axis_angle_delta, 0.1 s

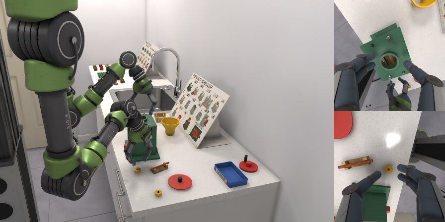R 349 48 73, -6 -3 -100, -98 -19 7, 35, tips 0 -27 145, 12 25 147, -12 26 147. L 416 239 204, -2 2 -100, 83 -56 -3, 62, tips 0 40 145, 12 -39 147, -12 -39 147. Base. Camera 115 -904 709, 32 86 -39, 94 -33 3

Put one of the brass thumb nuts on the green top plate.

right position: -0.1 1.3 -1.6; rotation: 0.13 0.05 0.99 6.3; gripper: 3.5; thumb: 0.0 0.0 0.0; index: 0.0 0.0 0.0; middle: 0.0 0.0 0.0
left position: 2.6 5.6 3.3; rotation: -0.01 -0.07 1.00 5.9; gripper: 6.2; thumb: 0.0 0.0 0.0; index: 0.0 0.0 0.0; middle: 0.0 -0.1 0.0
base: 0.0 0.0 0.0
